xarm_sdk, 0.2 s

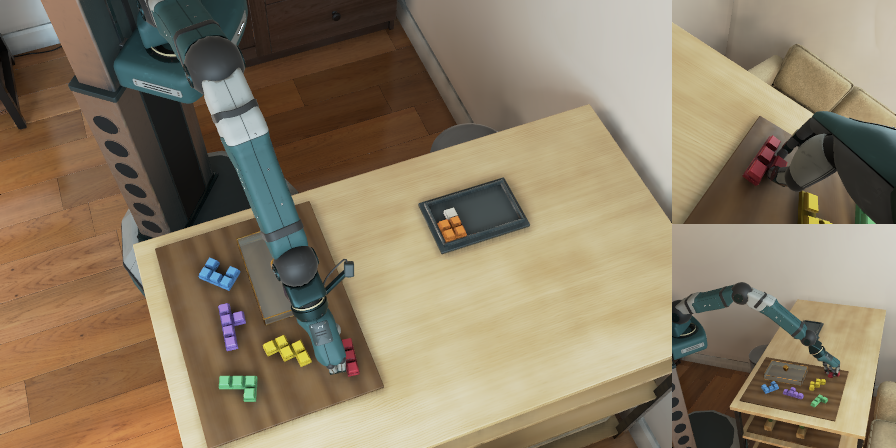R 591 -491 28, 10 13 -99, 54 -84 -6, 6, tips 15 31 124, 16 62 125, 6 44 70. Base. Camera 788 -967 1372, -19 48 -86, 94 34 -2
arm.set_servo_cartesian([591.5, -491.0, 28.4, -176.6, -9.0, 32.2])
arm.set_gripper_position(55)
arm.move_thumb(15.0, 31.4, 124.2)
arm.move_index(15.5, 61.6, 125.0)
arm.move_middle(6.2, 43.5, 69.7)
base.move(0.0, 0.0, 0.0)

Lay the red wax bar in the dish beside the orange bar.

arm.set_servo_cartesian([590.0, -490.6, 29.0, -176.9, -13.7, 25.7])
arm.set_gripper_position(0)
arm.move_thumb(15.1, 35.1, 123.4)
arm.move_index(16.3, 58.8, 124.4)
arm.move_middle(6.2, 43.5, 68.6)
base.move(0.2, 0.0, 0.0)
